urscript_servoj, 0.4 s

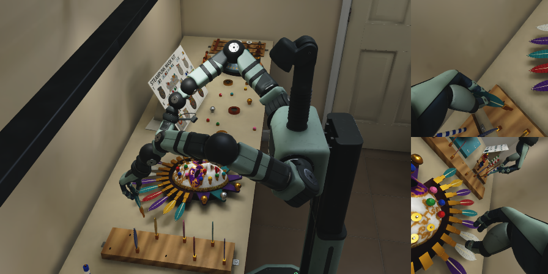R joints 137 42 28 105 14 -21 -87, 525 -194 165, 12 -4 -99, 44 90 2, 29, tips 12 19 105, 20 60 105, 5 60 105, -9 35 50. L joints 132 14 42 86 40 -15 -24, 596 106 210, -11 3 -99, -98 18 11, 0, tips 13 -33 104, 17 -43 106, 3 -44 105, -11 -38 102. Torso joints 768. Base. Camera 314 1204 1249, 3 -81 -59, -100 -2 -1
servoj([2.3849, 0.7283, 0.4912, 1.8301, 0.2502, -0.3630, -1.5171]) # right
rq_move(164) # right
set_thumb([0.012, 0.019, 0.105]) # right
set_index([0.020, 0.060, 0.105]) # right
set_middle([0.005, 0.060, 0.105]) # right
set_ring([-0.009, 0.035, 0.050]) # right
servoj([2.3040, 0.2385, 0.7259, 1.5089, 0.7020, -0.2614, -0.4272]) # left
rq_move(255) # left
set_thumb([0.013, -0.033, 0.104]) # left
set_index([0.017, -0.043, 0.106]) # left
set_middle([0.003, -0.044, 0.105]) # left
set_ring([-0.011, -0.038, 0.102]) # left
set_torso([0.768])
set_base([0.000, 0.000, 0.0000])

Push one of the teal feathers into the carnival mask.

servoj([2.4759, 0.5024, 0.6236, 2.2071, 0.2821, 0.2532, -1.4195]) # right
rq_move(118) # right
set_thumb([0.013, 0.012, 0.105]) # right
set_index([0.020, 0.067, 0.105]) # right
set_middle([0.006, 0.067, 0.105]) # right
set_ring([-0.009, 0.034, 0.054]) # right
servoj([2.3761, 0.1072, 0.7807, 1.4397, 0.8204, -0.5483, -0.4050]) # left
rq_move(254) # left
set_thumb([0.014, -0.045, 0.100]) # left
set_index([0.017, -0.036, 0.103]) # left
set_middle([0.004, -0.040, 0.104]) # left
set_ring([-0.011, -0.039, 0.102]) # left
set_base([0.000, 0.000, 0.0002])
